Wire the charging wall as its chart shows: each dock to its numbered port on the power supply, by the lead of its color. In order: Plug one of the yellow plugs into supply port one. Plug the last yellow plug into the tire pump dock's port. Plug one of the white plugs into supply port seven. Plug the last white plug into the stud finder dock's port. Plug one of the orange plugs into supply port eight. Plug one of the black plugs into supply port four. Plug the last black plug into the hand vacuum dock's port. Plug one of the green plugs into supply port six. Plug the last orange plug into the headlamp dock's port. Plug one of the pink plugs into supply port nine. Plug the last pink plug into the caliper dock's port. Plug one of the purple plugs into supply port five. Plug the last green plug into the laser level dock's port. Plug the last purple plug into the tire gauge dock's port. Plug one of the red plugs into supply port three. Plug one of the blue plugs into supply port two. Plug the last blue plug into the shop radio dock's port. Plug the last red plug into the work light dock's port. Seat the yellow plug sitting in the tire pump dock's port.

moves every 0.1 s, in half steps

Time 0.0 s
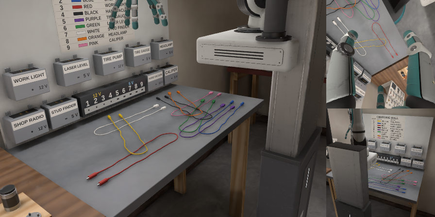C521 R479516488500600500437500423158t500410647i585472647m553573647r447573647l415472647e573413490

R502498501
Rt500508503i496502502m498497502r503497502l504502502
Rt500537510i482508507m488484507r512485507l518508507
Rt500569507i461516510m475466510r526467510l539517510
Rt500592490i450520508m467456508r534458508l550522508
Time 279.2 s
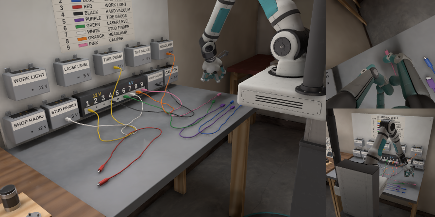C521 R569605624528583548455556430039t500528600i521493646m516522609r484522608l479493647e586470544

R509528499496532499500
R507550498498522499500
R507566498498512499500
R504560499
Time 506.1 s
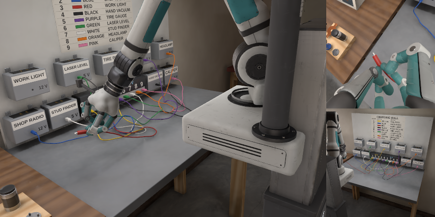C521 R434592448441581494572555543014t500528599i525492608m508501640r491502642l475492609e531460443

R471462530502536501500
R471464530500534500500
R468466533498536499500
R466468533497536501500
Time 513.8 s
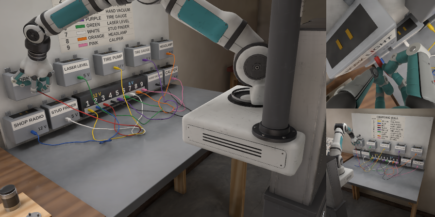C521 R375572501464587533564549441017t500528600i525492608m508507642r491507644l475492609e493490456

R492498510m491493493
R494498513
R493496515
hold
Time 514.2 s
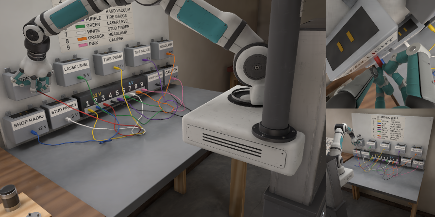C521 R374572502464587533564549441018t500528599i525492608m509507642r492508645l475492609e492491456

R497492509
hold
R498494512
R498496512
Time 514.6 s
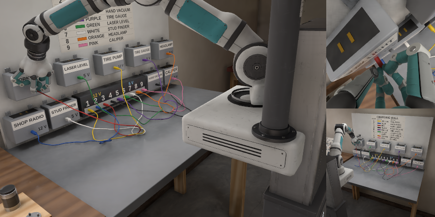C521 R374572502464587533564549441018t500528600i525492608m508507643r492508645l475492609e492491456

R497498509
R497500509
R495498509
R495496509
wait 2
Rm503505500r497505500
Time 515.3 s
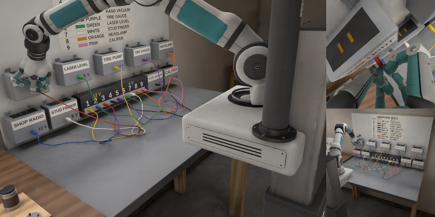C521 R374572503464587533564549441018t500528600i525492608m508508642r491509645l475492609e492491456

hold
Rm503505500r496505500
Rm504505500r495504500
Rm504504500r494503499
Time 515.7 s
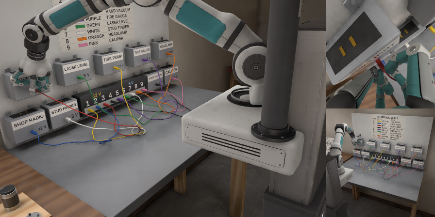C521 R373572504463587534564550441028t500528599i525492608m512514642r487516645l475492609e492491456

Rm505504499r494503499
Rm503504500r497502500
Rm500502502r502501501
Rm496498501r505499501
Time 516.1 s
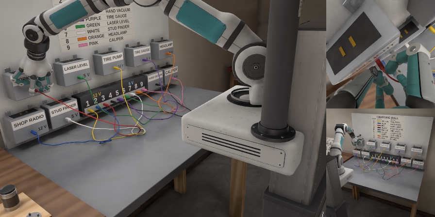C521 R373572504463587534564550441034t500528599i525492608m515518643r484518645l475492609e492491456

Rm495496501r505498501
Rm496497501r503498501
Rm498499502
R504494499m500501502r501500501
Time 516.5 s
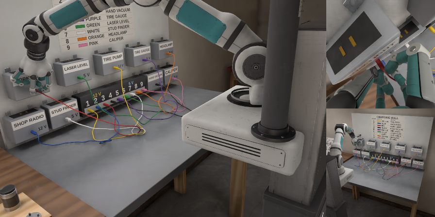C521 R373572504463587534564550441029t500528600i525492608m511515645r487516646l475492609e492491456

R513482492m500501502
R525466483m501502503
R542458468m501501502
R558458454m500501500
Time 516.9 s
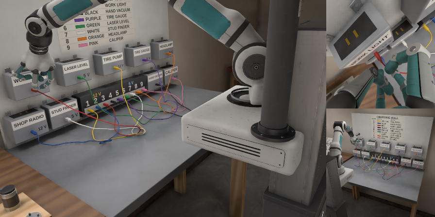C521 R380565498463586534564550441030t500528599i525492608m512517647r488517647l475492609e497484454

R569466445499498497500m500500499
R576474443498496493500
R577484441497492489500
R577492439497490489500
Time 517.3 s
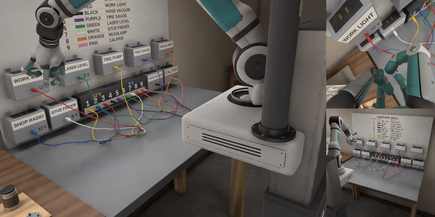C521 R396560485466588532569547444030t500528600i525492608m512517646r488517647l475492609e510471448

R577496441497490489500
R571498446496490488500
R556498458497490489500
R539498471499492491500
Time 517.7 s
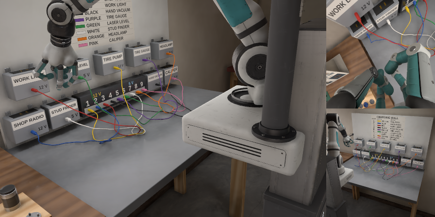C521 R410560475470591528576541449030t500528599i525492608m512517646r488517647l475492609e521464443

R520498484
hold
hold
R504498501
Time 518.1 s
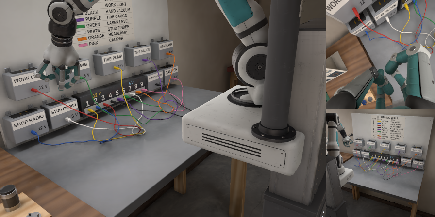C521 R411560473471592527577539449030t500528600i525492608m512517646r488517647l475492609e522463443

hold
B501494500
B502483500
B503471499
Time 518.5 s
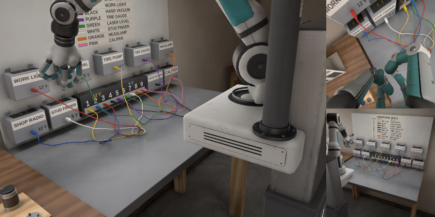C521 R412561475471592528577539450030t500528599i525492608m512517646r488517647l475492609e524463446

B504461499
B505452499
B505444499
B506439499
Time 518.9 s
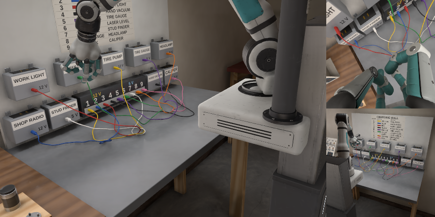C521 R424560494471592528577539449030t500528600i525492608m512517646r488517647l475492609e536463463

B507437499
B507437498
B506439498
B506443499
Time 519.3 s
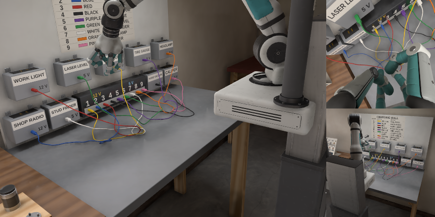C521 R440560518471592528576539449030t500528599i525492608m512517646r488517647l475492609e551463486

B505449499
B504456499
B503466499
B502478499
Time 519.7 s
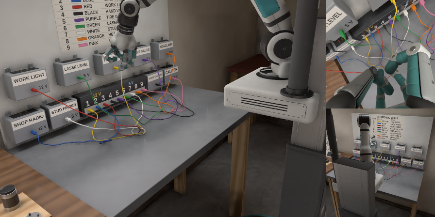C521 R453560536471592527576539448030t500528599i525492608m512517646r488517647l475492609e563463503

B501490500
hold
hold
hold
